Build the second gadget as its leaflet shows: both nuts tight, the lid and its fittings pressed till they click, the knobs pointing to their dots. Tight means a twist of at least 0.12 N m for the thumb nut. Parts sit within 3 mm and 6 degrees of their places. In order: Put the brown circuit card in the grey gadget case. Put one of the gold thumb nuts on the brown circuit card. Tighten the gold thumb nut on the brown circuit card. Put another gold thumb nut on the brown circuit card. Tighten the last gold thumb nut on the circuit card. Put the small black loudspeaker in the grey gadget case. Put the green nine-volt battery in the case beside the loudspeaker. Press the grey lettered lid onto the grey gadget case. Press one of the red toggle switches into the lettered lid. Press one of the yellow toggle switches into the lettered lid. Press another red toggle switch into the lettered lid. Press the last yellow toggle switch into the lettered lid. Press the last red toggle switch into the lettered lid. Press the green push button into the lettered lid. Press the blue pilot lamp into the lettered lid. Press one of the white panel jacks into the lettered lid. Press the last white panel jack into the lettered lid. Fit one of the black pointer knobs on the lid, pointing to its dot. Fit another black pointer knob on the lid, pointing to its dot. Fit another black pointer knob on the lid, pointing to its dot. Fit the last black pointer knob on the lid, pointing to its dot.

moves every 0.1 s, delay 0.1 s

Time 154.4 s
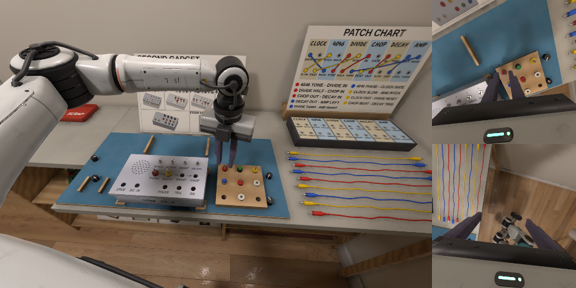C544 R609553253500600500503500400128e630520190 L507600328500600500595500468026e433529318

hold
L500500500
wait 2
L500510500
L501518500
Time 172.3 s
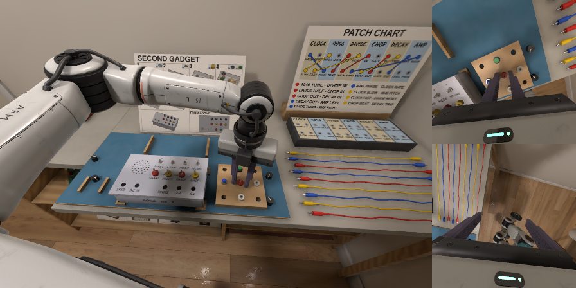C544 R609553253500600500503500400128e630520190 L518606316500600500595500468026e443531318

hold
hold
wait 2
L500499500
L500492500
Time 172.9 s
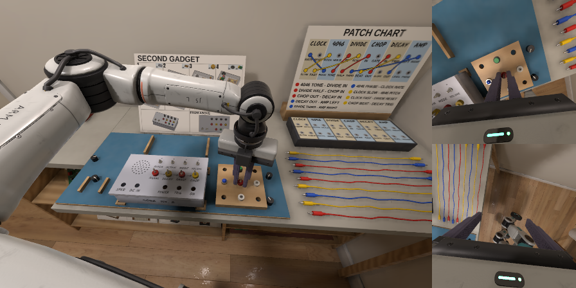C544 R609553253500600500503500400128e630520190 L518606316500600500595500468016e443531318

L500482500
L498472500
L494466499
L485464497e485480497
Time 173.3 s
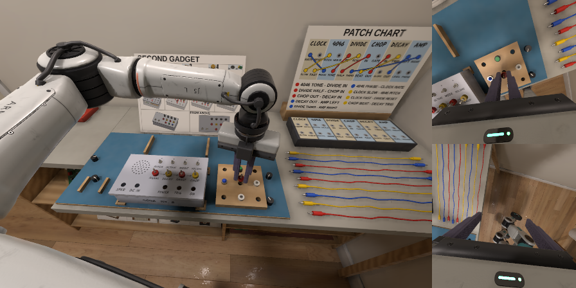C544 R609553253500600500503500400128e630520190 L517597316500600500595500468016e441526318

L474466495e475481496
L464476494e465488495
L458487493e459494493
L455495492
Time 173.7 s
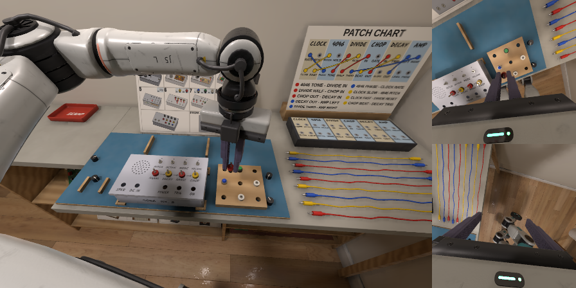C544 R609553253500600500503500400128e630520190 L505585313501600501595499468016e427520315

L454499491
L453500491
L453501492
L453501492
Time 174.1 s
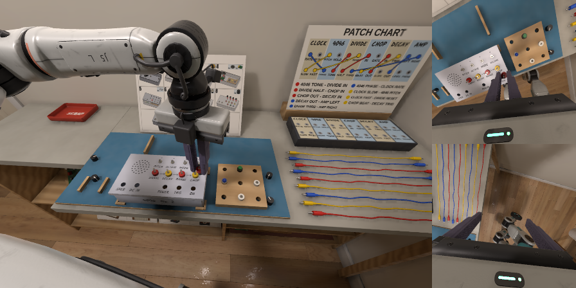C544 R609553253500600500503500400128e630519190 L484583310501600501595499468016e406522309

L456502492
L466510494
L478518496
L489515498e491504493
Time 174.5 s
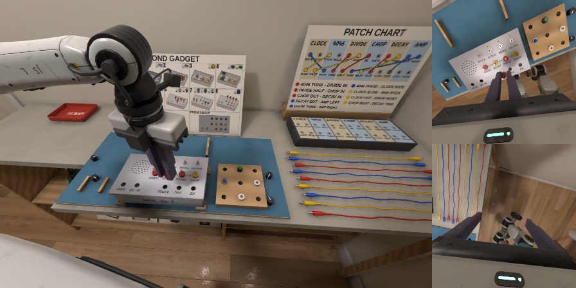C544 R609553253500600500503500400128e630519190 L468587307501600500595499468016e392527300

L497507499
L500502500
hold
hold
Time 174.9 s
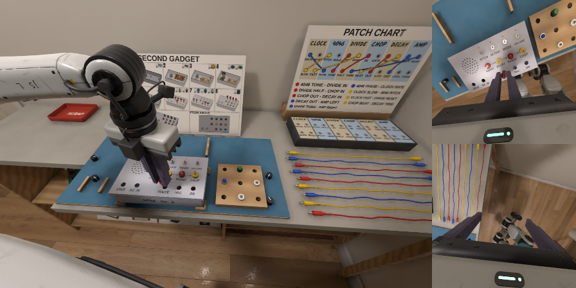C544 R609553253500600500503500400128e630519190 L466590306500600500595500468016e391527299

hold
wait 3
L500504500
L500508500
L500509500
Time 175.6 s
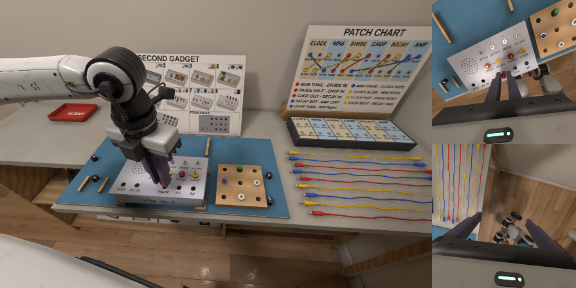C544 R609553253500600500503500400128e630519190 L466591306500600500595500468016e391527300

L500509500
L500508500
L500508500
L500508500
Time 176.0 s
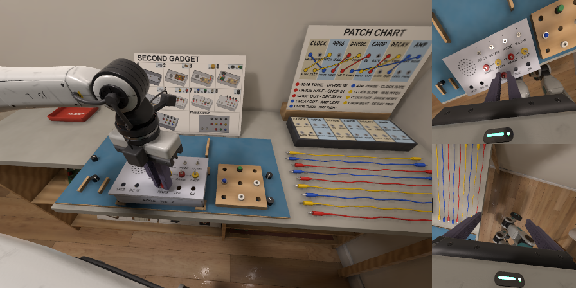C544 R609553253500600500503500400128e630519190 L466595306500600500595500468016e391529300

L500508500
hold
hold
hold
hold
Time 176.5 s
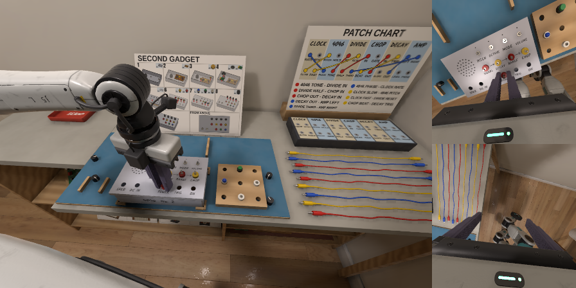C544 R609553253500600500503500400128e630520190 L466596306500600500595500468016e391529300

L500502500
L500499500
hold
hold
L500498500500500500515
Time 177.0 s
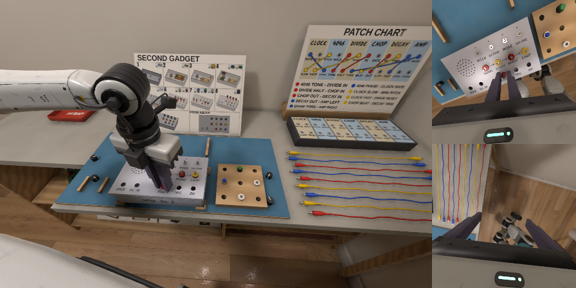C544 R609553253500600500503500400128e630519190 L466596306500600500595500468016e391529300

L500498500500500500510
hold
hold
hold
L500500500
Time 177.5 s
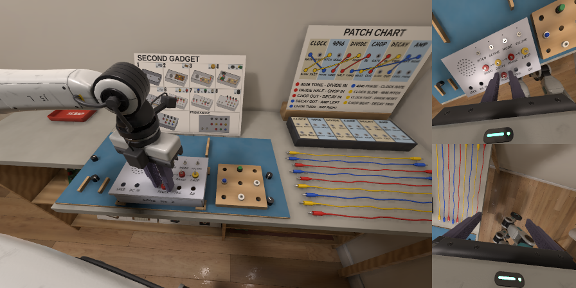C544 R609553253500600500503500400128e630519190 L466595306500600500595500468026e391529300

hold
L500496500
L501490501
L507479503
L516471506
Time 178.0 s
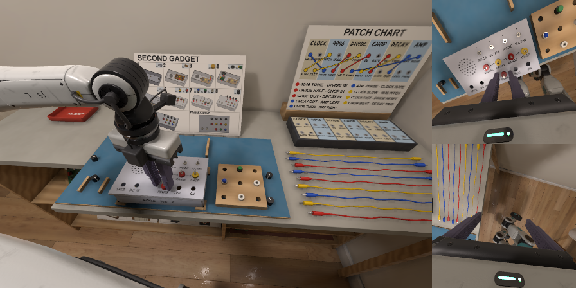C544 R609553253500600500503500400128e630519190 L466592306500600500595500468026e392527300

L530478512e530484519
L542490517e542486524
L548498520
L549500520
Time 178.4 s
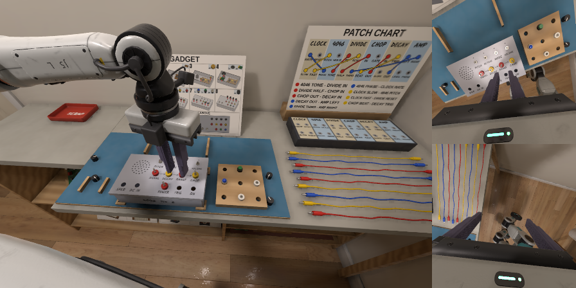C544 R609553253500600500503500400128e630519190 L481584312500600500595500468026e409521310

L549500520
L549501520
L548503520
L546507519
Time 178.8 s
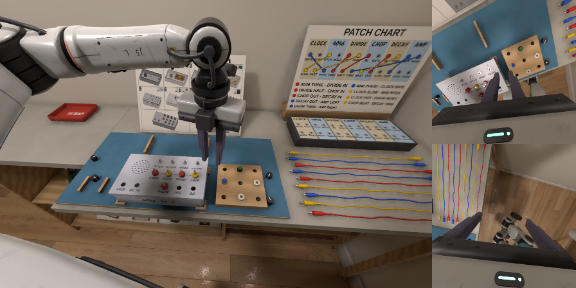C544 R609553253500600500503500400128e630519190 L503584321499600499595500468026e431521316

L538517516
L529527512
L517533508e516513502
L508532504
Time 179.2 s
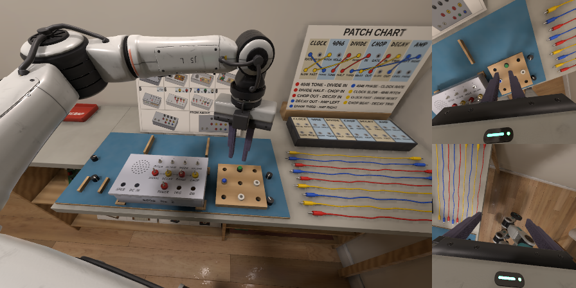C544 R609553253500600500503500400128e630519190 L517591327499600499595501468026e443524317

L502522502
L500510500
L500503501
hold
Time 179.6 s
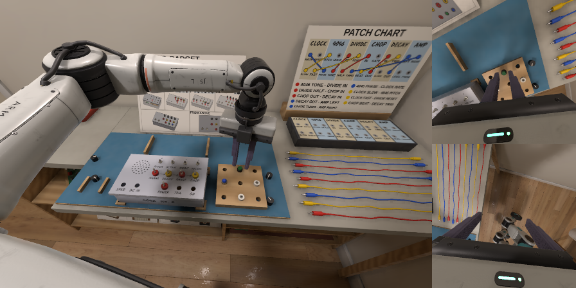C544 R609553253500600500503500400128e630520190 L519600328500600500595500468026e445529318

hold
hold
hold
L500508499
L499515499
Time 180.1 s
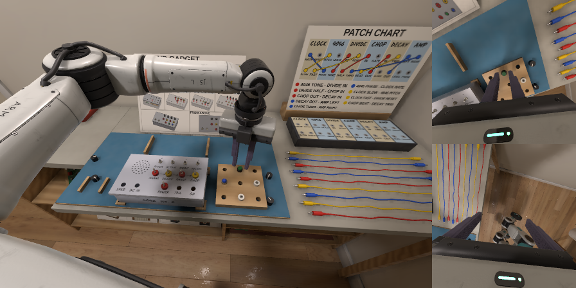C544 R609553253500600500503500400128e630520190 L519602328500600500595500468026e444529318

L499514500
L500509501
hold
hold
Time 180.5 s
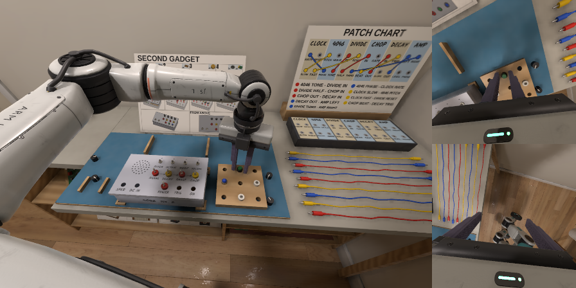C544 R609553253500600500503500400128e630520190 L519606328500600500595500468026e445532318

hold
L500500500500500500474
hold
hold
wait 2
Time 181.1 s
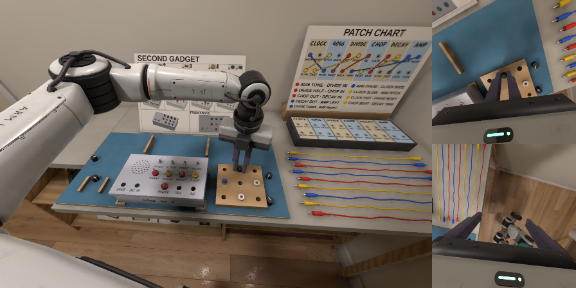C544 R609553253500600500503500400128e630520190 L519606328500600500595500468016e445532318

hold
L500495499
L500487500
L499477500
L499469500
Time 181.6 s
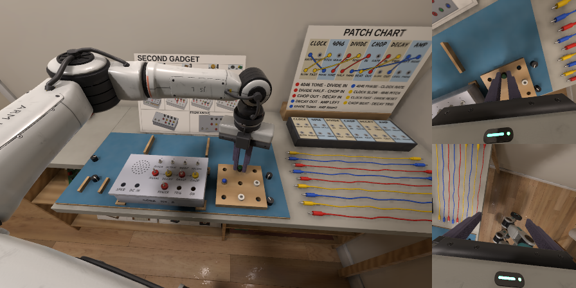C544 R609553253500600500503500400128e630520190 L519604328500600500595500468016e444530318

L494464496
L485461493
L476467488
L467477483
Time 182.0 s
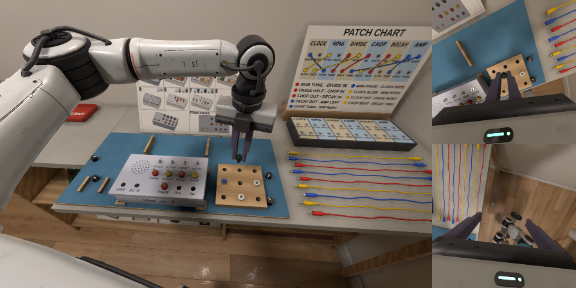C544 R609553253500600500503500400128e630520190 L515588326500600501595500468016e440523317

L461488480499501501500
L459495479e459495492
L458500479
L458501478
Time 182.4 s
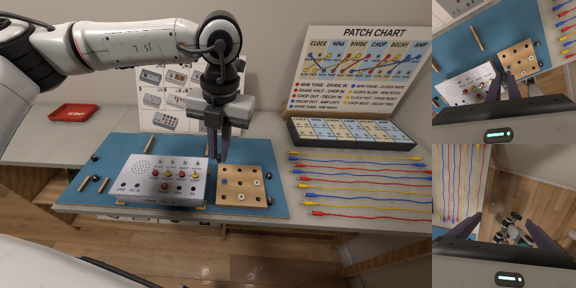C544 R609553253500600500503500400128e630520190 L497582317501600501594500467016e420519313

L459501479
L459502479
L466509482
L478520489
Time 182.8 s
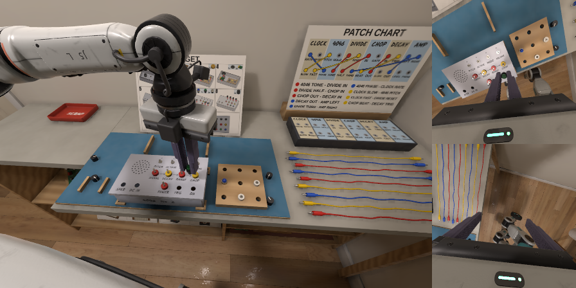C544 R609553253500600500503500400128e630519190 L479582308501600501594500467016e403522307

L490522495
L497514499
hold
L500501500
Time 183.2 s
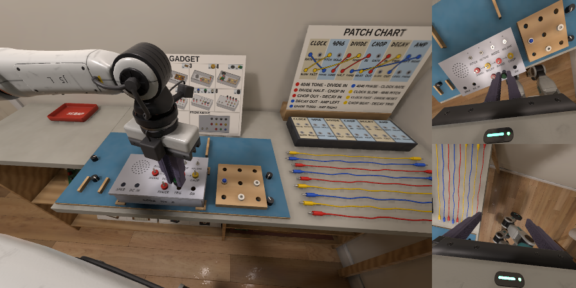C544 R609553253500600500503500400128e630519190 L475590305500600500594500467016e400525306

hold
hold
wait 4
L500504500
L501508500
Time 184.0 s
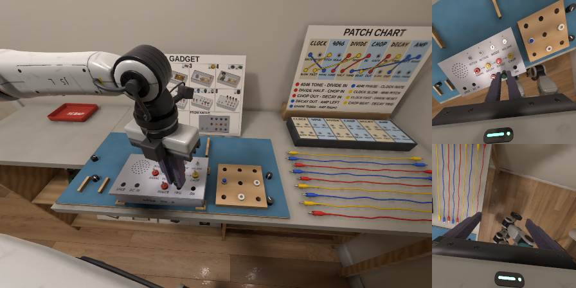C544 R609553253500600500503500400128e630519190 L475590306500600500594500467016e400526306

L500509500
L500509500
L500509499
L500508500
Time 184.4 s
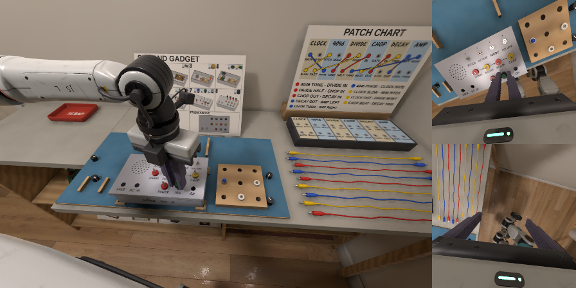C544 R609553253500600500503500400128e630519190 L475594305500600500594500467016e400528306

L500508500
L500508500e500500500
hold
hold
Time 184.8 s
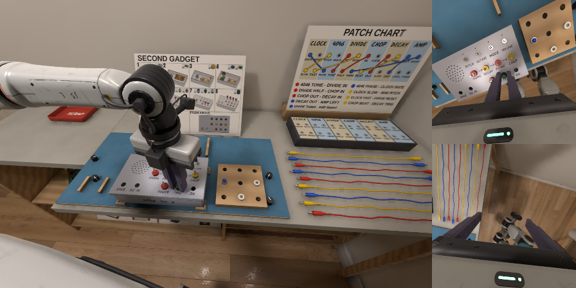C544 R609553253500600500503500400128e630520190 L475596306500600500594500467016e400528307

hold
hold
L500502499
L500499499
L500498499
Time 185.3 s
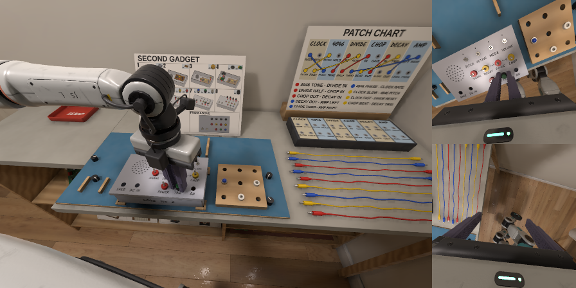C544 R609553253500600500503500400128e630520190 L475596306500600500594500467016e400528306

hold
L500498500
hold
L500498500500499500515
L500499500500499500510
hold
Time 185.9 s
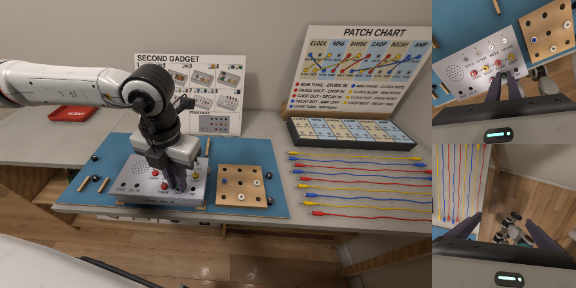C544 R609553253500600500503500400128e630519190 L475596305500600500595500468016e400528306

hold
L500499500
L500496500
L501490501
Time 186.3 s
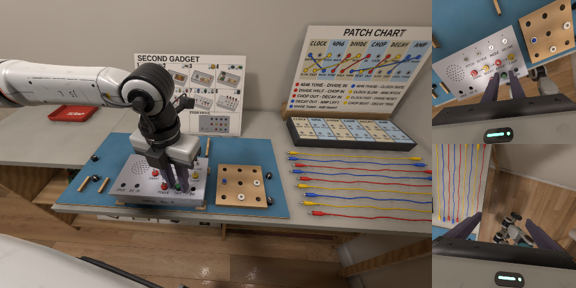C544 R609553253500600500503500400128e630520190 L475595305500600500595500468026e400527306

L507480503
L516474505
L529481510
L540493515
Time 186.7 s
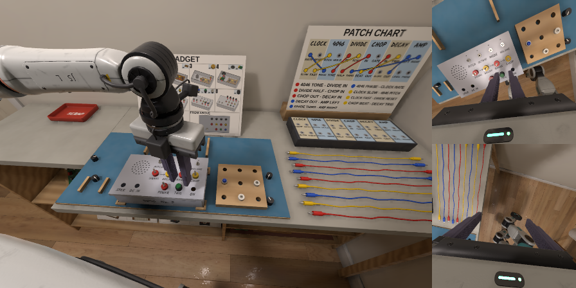C544 R609553253500600500503500400128e630519190 L481586307500600500595500468026e408523310

L546501517e544493516
L544505516
L537514513
L528525510
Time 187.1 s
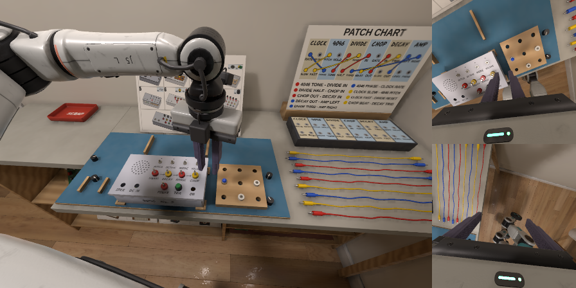C544 R609553253500600500503500400128e630519190 L497586313499600499595500468026e423521315

L517530507
L507530503
L502521501
L501510500
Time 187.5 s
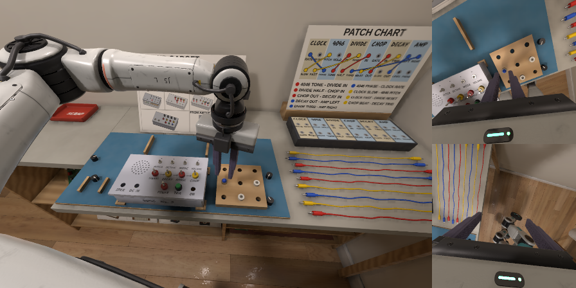C544 R609553253500600500503500400128e630519190 L506598316499600499595500468026e431527317

hold
hold
hold
hold
hold
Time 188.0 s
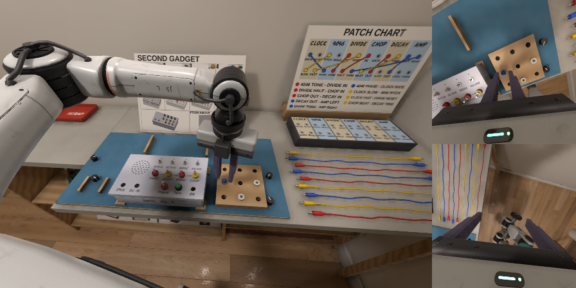C544 R609553253500600500503500400128e630519190 L506600316500600500595500468026e431528317

L500508500
L500515500
L500514500
L500509500
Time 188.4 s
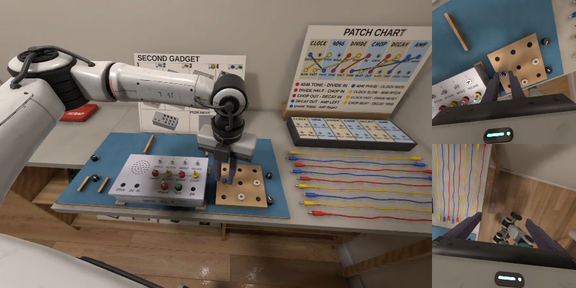C544 R609553253500600500503500400128e630519190 L506605316500600500595500468026e431530318

L500505500
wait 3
L500500500500500500474
hold
hold
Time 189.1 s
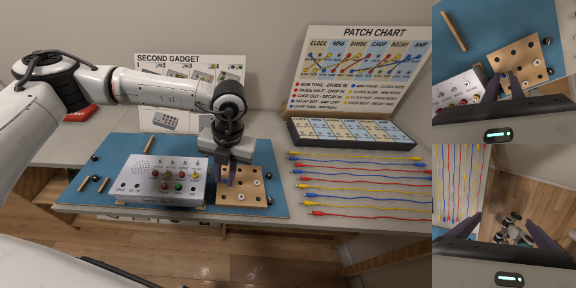C544 R609553253500600500503500400128e630519190 L506606316500600500595500468026e431531318

hold
hold
hold
L500495500
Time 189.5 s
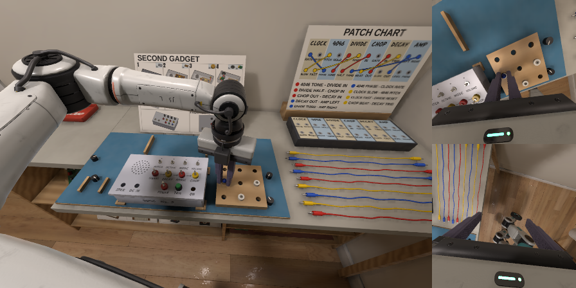C544 R609553253500600500503500400128e630519190 L506606316500600500595500468016e431531318

L500487500
L499477500
L497468498
L490464495
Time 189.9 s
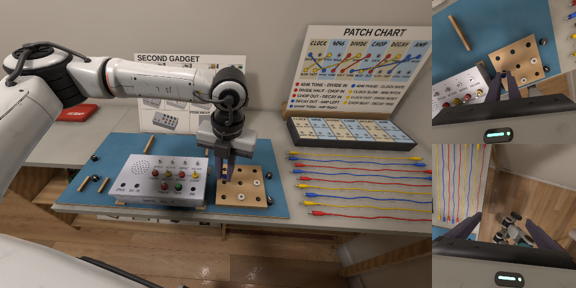C544 R609553253500600500503500400128e630519190 L505597316500600500595500468016e430527317

L480465489
L470474483e470484491
L463487480
L464500480
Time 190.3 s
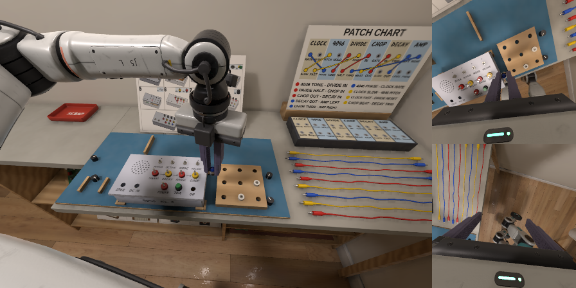C544 R609553253500600500503500400128e630519190 L493585310501600500595500468016e418521313

L471510484
L482512489
L492509495
L498505499
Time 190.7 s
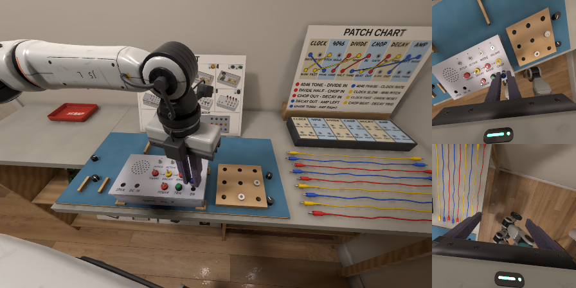C544 R609553253500600500503500400128e630519190 L485589305500600500595500468016e410523311

hold
hold
hold
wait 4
L500504500
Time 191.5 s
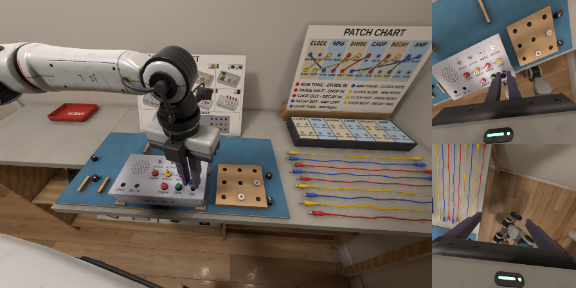C544 R609553253500600500503500400128e630519190 L485590305500600500595500468016e410523311

L501507500
L501509500
L500508500
L500508500
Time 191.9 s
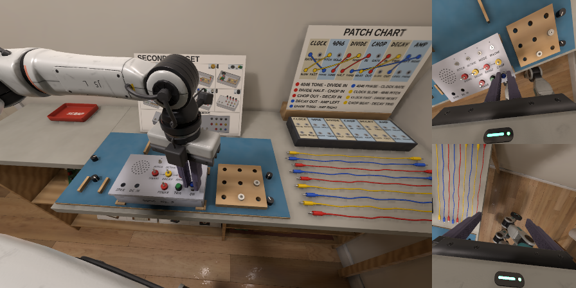C544 R609553253500600500503500400128e630519190 L485593305500600500595500468016e410525311

L500509500
L500509500
L500507500501500500500
L500506500
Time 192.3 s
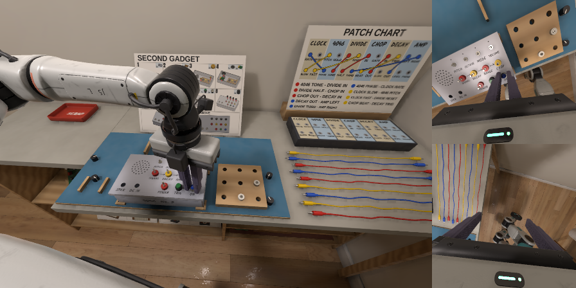C544 R609553253500600500503500400128e630519190 L485596305500600500595500468016e410527312

hold
hold
L500502500
L500499500
L500498500
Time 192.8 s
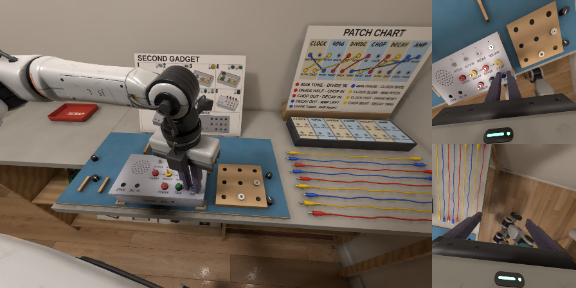C544 R609553253500600500503500400128e630520190 L485596305500600500595500468016e410526311

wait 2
L500498500500500500515
L500498500500500500510
hold
L500499500
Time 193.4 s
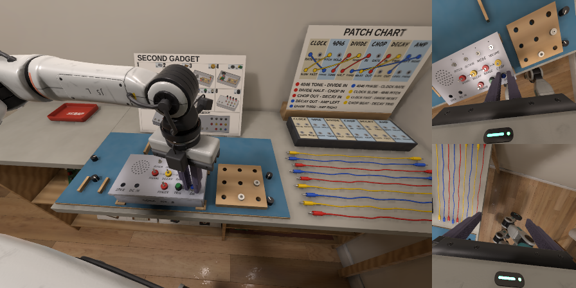C544 R609553253500600500503500400128e630519190 L485595305500600500595500468016e410526311

hold
hold
L500498500
L500494500
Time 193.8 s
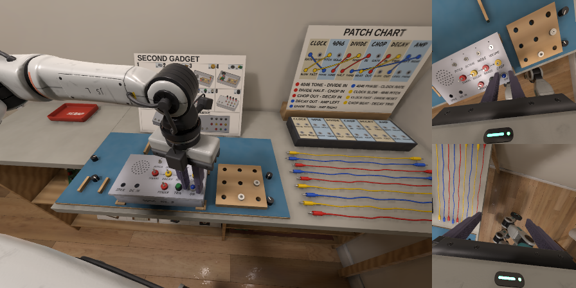C544 R609553253500600500503500400128e630519190 L485595305500600500595500468026e410526311

L504486500
L511476500
L524476499e524485507
L538486498e539485510
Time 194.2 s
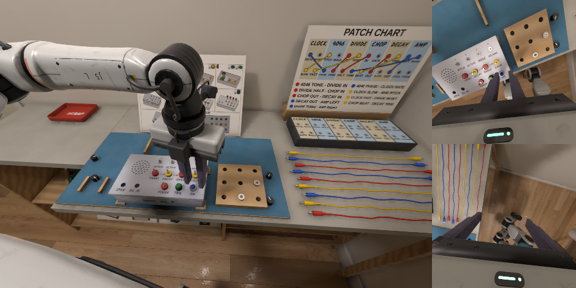C544 R609553253500600500503500400128e630519190 L490587305500600500595500468026e416522313

L546497498
L548502498
L544509498
L535520499
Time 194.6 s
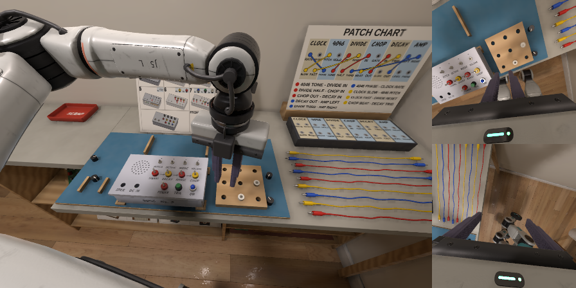C544 R609553253500600500503500400128e630519190 L508586304499600500595501468026e432519316

L524528500
L513531500
L505525500
L501514500
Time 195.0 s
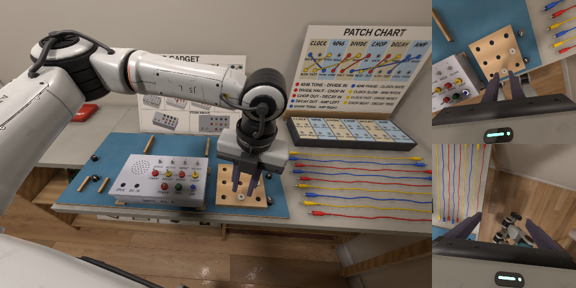C544 R609553253500600500503500400128e630519190 L517598303499600500595501468026e444525317

L500506500
hold
hold
hold
hold
